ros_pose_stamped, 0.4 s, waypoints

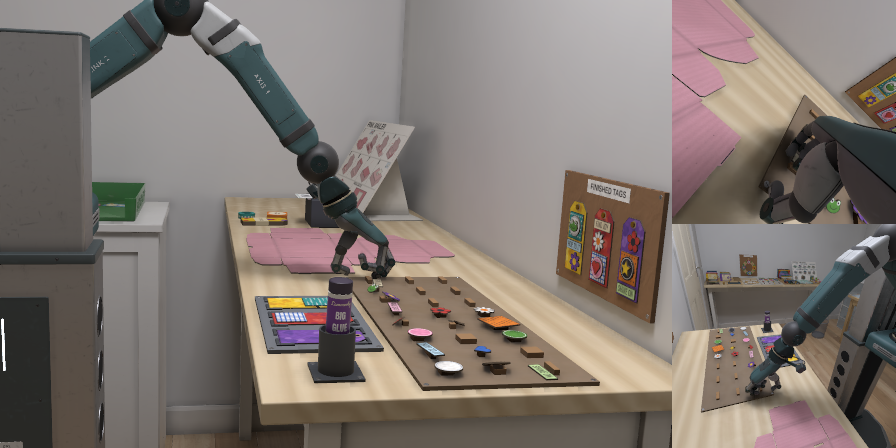R 27 -588 0, 0 12 -99, -7 -99 -12, 25, tips 17 19 106, 16 75 108, 6 43 74. Base. Camera -1323 -286 343, 97 -18 -17, -18 -98 4
pose: {position: {x: 0.0270, y: -0.5882, z: -0.0004}, orientation: {x: -0.998, y: 0.037, z: 0.000, w: 0.060}}
gripper: {position: 0.0249}
thumb: {thumb_x: 0.0167, thumb_y: 0.0192, thumb_z: 0.1063}
index: {index_x: 0.0163, index_y: 0.0747, index_z: 0.1076}
middle: {middle_x: 0.0064, middle_y: 0.0434, middle_z: 0.0742}
base: {forward: 0.0000, left: 0.0000, turn_left: 0.000}

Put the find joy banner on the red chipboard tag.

pose: {position: {x: 0.0036, y: -0.5878, z: 0.0010}, orientation: {x: -0.997, y: 0.057, z: -0.002, w: 0.059}}
gripper: {position: 0.0246}
thumb: {thumb_x: 0.0167, thumb_y: 0.0191, thumb_z: 0.1063}
index: {index_x: 0.0163, index_y: 0.0750, index_z: 0.1074}
middle: {middle_x: 0.0064, middle_y: 0.0435, middle_z: 0.0744}
base: {forward: -0.0001, left: 0.0000, turn_left: 0.000}
